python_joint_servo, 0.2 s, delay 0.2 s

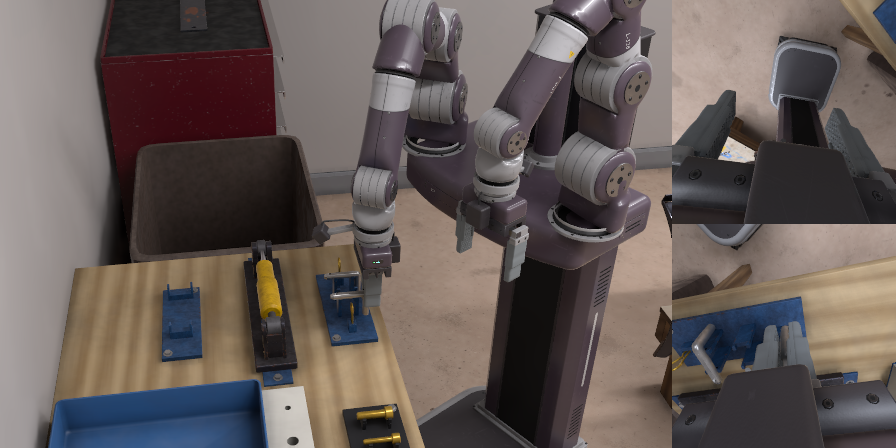R joints -30 23 31 97 -1 30 -119, 385 -1 65, 0 0 -100, 50 87 0, 11. L joints -7 -2 3 143 0 36 7, 280 164 191, 0 0 -100, 0 -100 0, 94. Torso joints 712. Camera 1202 918 997, -53 -66 -54, -78 63 0
right.servo_j([-0.526, 0.406, 0.535, 1.685, -0.009, 0.517, -2.083])
right.gripper.move(0.011)
left.servo_j([-0.116, -0.030, 0.049, 2.488, -0.002, 0.636, 0.118])
left.gripper.move(0.094)
torso.move(0.712)

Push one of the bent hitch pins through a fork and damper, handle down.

right.servo_j([-0.439, 0.638, 0.441, 1.417, 0.012, 0.646, -2.188])
right.gripper.move(0.000)
left.servo_j([-0.115, -0.030, 0.049, 2.488, -0.001, 0.636, 0.116])
